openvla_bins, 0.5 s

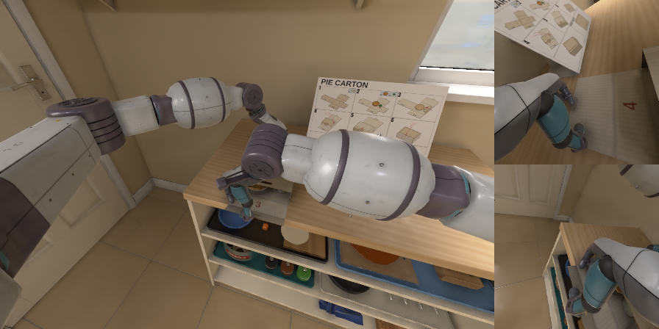R -26 129 551, 6 87 48, -49 -39 77, 31, tips 24 23 136, 24 94 137, 8 55 93. L 100 -63 796, -8 77 63, -96 11 -25, 31, tips 24 -22 136, 24 -92 137, 8 -55 93. Base. Head 25 38. Camera 453, 0 -78 -62

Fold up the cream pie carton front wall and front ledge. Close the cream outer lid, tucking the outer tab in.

128 128 128 128 128 128 71 128 128 128 128 128 128 128 128 128 142 108 126 128 129 126 67 128 128 128 128 127 128 128 128 128 128 128 128 128 128
